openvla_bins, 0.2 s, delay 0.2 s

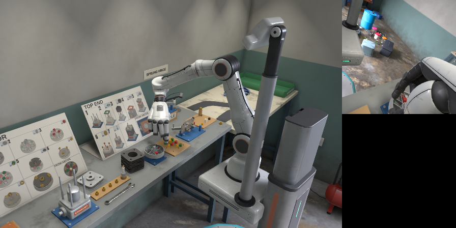R -33 131 1525, 3 95 31, -4 31 -95, 9, tips 22 44 177, 30 86 178, 1 62 106, -15 58 94, -30 55 84. Base. Camera 875, 5 -90 -43

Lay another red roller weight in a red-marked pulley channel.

149 117 164 138 142 141 18 128 128 128 128 128 128 128 128 128 128 128 128 128 128 128 128 128 128
